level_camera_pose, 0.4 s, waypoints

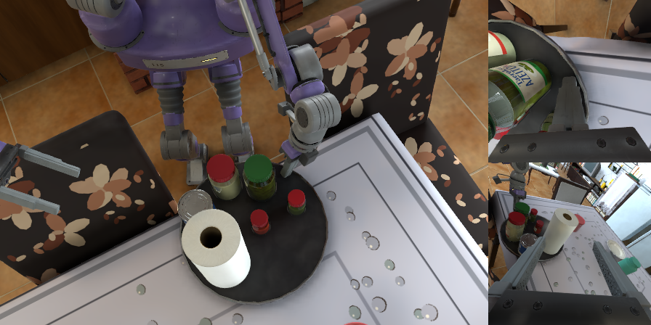R -396 789 316, 90 35 -26, -11 -40 -91, 80. L -6 1092 461, -28 96 -10, 78 28 56, 0. Camera 1133, -9 91 41, 100 10 0
R401697329590535474489460409080 L499773365472596490578528556000

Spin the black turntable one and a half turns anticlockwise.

L496774366475596492580526554000
